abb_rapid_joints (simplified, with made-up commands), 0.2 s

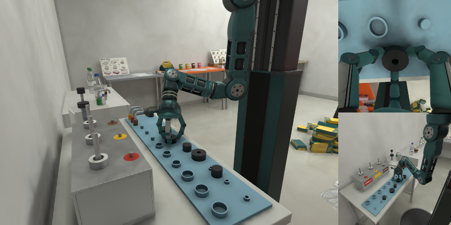R joints 24 -6 115 40 -98 110, 356 -48 30, 0 0 -100, -56 -83 0, 48, tips 0 -31 153, 29 17 153, -29 17 153. Torso joints 698. Base. Camera 661 612 376, -40 -86 -31, -90 43 -4
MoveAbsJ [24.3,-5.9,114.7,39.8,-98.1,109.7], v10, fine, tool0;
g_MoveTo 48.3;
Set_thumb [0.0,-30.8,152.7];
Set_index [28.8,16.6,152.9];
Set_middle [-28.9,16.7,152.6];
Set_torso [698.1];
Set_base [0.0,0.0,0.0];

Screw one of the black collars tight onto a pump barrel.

MoveAbsJ [24.0,-5.7,115.0,39.8,-98.3,110.2], v10, fine, tool0;
g_MoveTo 31.3;
Set_thumb [0.0,-16.8,147.7];
Set_index [11.7,6.6,145.9];
Set_middle [-11.9,6.7,145.6];
